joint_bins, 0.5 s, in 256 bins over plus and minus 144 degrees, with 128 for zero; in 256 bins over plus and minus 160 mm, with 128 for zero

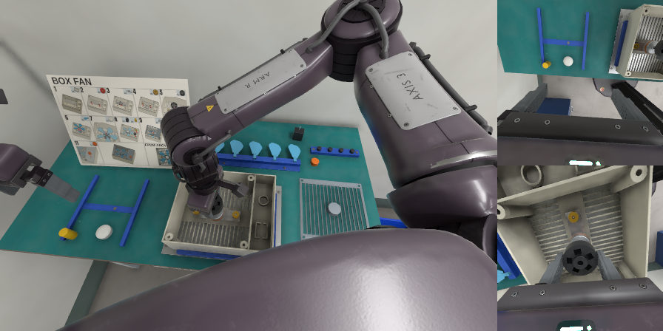R joints 99 12 -111 110 -69 2 130, 361 2 107, 0 0 -100, -84 54 0, 54. L joints 151 58 -136 122 -82 28 -62, 400 287 298, 0 -1 -100, -42 -91 0, 110. Torso joints 754. Base. Camera 121 -20 651, 50 -17 -85, -32 -95 0

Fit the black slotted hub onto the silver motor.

127 128 128 128 128 127 128 94 128 128 128 128 128 128 128 255 128 128 128 128
